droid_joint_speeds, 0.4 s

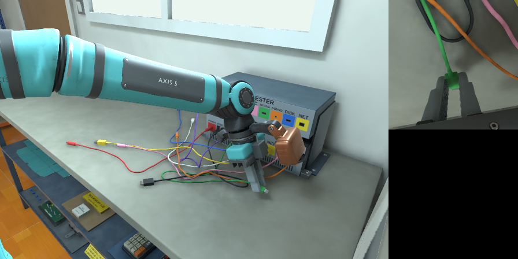R joints 20 -1 110 -26 64 80, 599 -286 44, 1 -43 -90, 100 1 0, 16. Base. Camera 99 -491 465, 68 57 -46, 65 -76 1

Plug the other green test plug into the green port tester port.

[0.00, -0.01, -0.03, 0.01, 0.04, -0.02, 1.00, 0.000, 0.000, 0.000]
